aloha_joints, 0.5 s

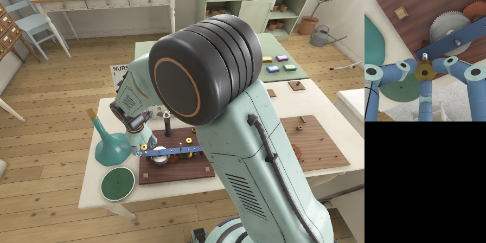R joints -38 35 103 -6 39 -167, 388 309 130, 0 -1 -100, -87 -50 0, 21, tips 0 -20 145, 16 9 145, -15 9 144. Torso joints 304. Base. Head -8 54. Camera 43 200 759, 58 -8 -81, -14 -99 0
[-0.663, 0.604, 1.793, -0.109, 0.672, -2.918, 0.15, 0.000, -0.020, 0.145, 0.016, 0.009, 0.145, -0.015, 0.009, 0.144, 0.304, 0.000, 0.000, 0.000, -0.142, 0.943]

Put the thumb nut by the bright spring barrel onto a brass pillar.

[-0.663, 0.626, 1.796, -0.113, 0.648, -2.912, 0.05, 0.000, -0.009, 0.141, 0.002, 0.001, 0.138, -0.004, 0.004, 0.139, 0.304, 0.000, 0.000, 0.000, -0.144, 0.943]
